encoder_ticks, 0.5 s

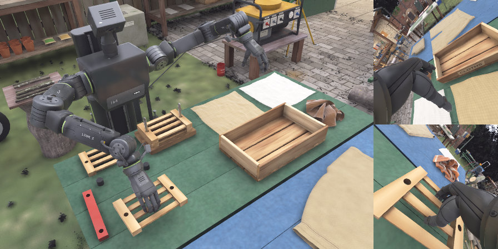R joints 111 34 -123 77 84 -46 48, 676 -207 78, 0 -1 -100, 100 2 0, 50, tips 13 9 105, 17 71 105, 3 71 105, -11 71 102, -23 67 92. L joints 156 80 -129 100 -93 81 -151, 477 455 251, 0 -1 -100, -98 -21 0, 81, tips 13 10 103, 18 -89 104, 3 -90 105, -11 -90 102, -24 -88 86. Torso joints 580. Base. Camera 1284 -450 858, -66 44 -60, 59 80 -6
3312,2432,646,2919,3009,1527,2595,50,13,9,105,17,71,105,3,71,105,-11,71,102,-23,67,92,3821,2953,581,3180,988,2975,329,81,13,10,103,18,-89,104,3,-90,105,-11,-90,102,-24,-88,86,580,0,0,2048

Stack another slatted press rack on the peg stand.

3443,2443,654,3120,2991,1421,2756,35,14,46,94,18,50,102,3,59,103,-10,65,101,-23,67,92,3820,2953,581,3180,988,2974,329,81,13,10,103,18,-89,104,3,-90,105,-11,-90,102,-24,-88,86,580,0,0,2048
